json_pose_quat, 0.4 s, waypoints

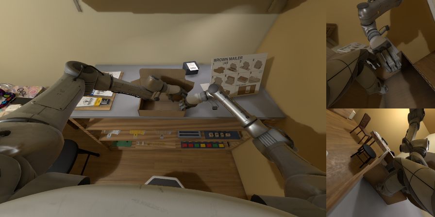R 622 -100 856, 18 30 -93, -26 93 25, 7, tips 17 43 132, 26 67 135, 7 65 135, -11 64 132. L 660 -51 895, 15 -28 -95, -13 95 -30, 67, tips 12 -13 134, 25 -97 135, 7 -96 135, -12 -90 131. Base. Head 5 53. Camera 126 6 1491, 60 5 -80, 9 -100 0
{"right": {"position": [0.622, -0.100, 0.856], "rotation": [0.111, -0.119, 0.976, 0.142], "gripper": 0.007, "thumb": [0.017, 0.043, 0.132], "index": [0.026, 0.067, 0.135], "middle": [0.007, 0.065, 0.135], "ring": [-0.011, 0.064, 0.132]}, "left": {"position": [0.660, -0.051, 0.895], "rotation": [0.066, -0.076, 0.984, -0.146], "gripper": 0.067, "thumb": [0.012, -0.013, 0.134], "index": [0.025, -0.097, 0.135], "middle": [0.007, -0.096, 0.135], "ring": [-0.012, -0.090, 0.131]}, "base": [0.000, 0.000, 0.000], "head": [0.089, 0.921]}

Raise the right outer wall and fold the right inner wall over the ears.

{"right": {"position": [0.623, -0.101, 0.855], "rotation": [0.110, -0.118, 0.976, 0.143], "gripper": 0.013, "thumb": [0.016, 0.039, 0.132], "index": [0.025, 0.072, 0.135], "middle": [0.007, 0.070, 0.136], "ring": [-0.011, 0.068, 0.132]}, "left": {"position": [0.658, -0.047, 0.877], "rotation": [0.061, -0.077, 0.988, -0.122], "gripper": 0.050, "index": [0.024, -0.078, 0.134], "middle": [0.007, -0.076, 0.135], "ring": [-0.012, -0.089, 0.131]}, "head": [0.091, 0.920]}
